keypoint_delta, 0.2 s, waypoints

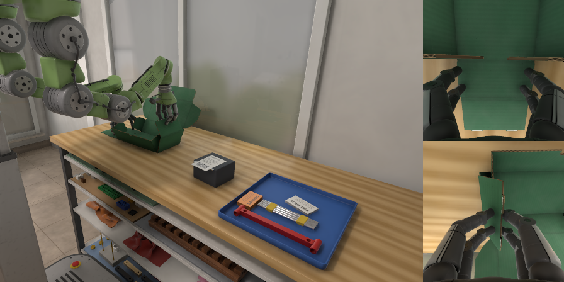R -193 370 1207, 5 99 13, -82 -4 57, 0, tips 19 -5 145, 18 9 147, -18 11 149, -18 -4 145. L -460 486 1399, 19 97 -14, -58 0 -82, 110, tips 19 62 146, 18 -64 146, -18 -62 147, -18 61 147. Base. Camera 508, 1 36 93, 100 -3 0

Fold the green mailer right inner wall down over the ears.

R491502505502499503502499503t500510496i500480489m500476486r500514492 L498508498501502498506499505i500500500m500505501r500487502 B500500500
